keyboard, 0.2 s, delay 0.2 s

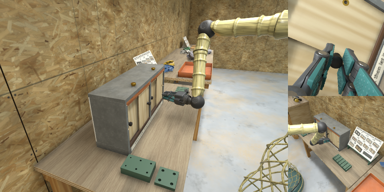R 150 478 1047, -75 9 66, 18 98 6, 18. Base. Camera 632, -1 42 91, 100 1 0

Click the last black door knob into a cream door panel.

> d11 r4 w44 k2 q7 j3 x18
